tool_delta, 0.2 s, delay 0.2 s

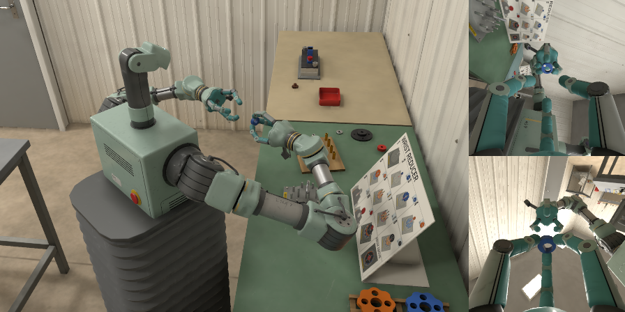R 47 796 1287, -67 0 74, -70 -31 -64, 26, tips 0 -21 146, 18 10 146, -19 11 146. L -30 796 1370, 67 0 -74, 55 -67 50, 44, tips 0 31 147, 26 -15 147, -26 -15 147. Base. Camera 1965, -2 59 81, 100 4 0

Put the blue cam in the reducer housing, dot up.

R500501526500500500485t500509497i490494495m511494495 L500500500500500500501t500500500i500500500m500500500 B500500500
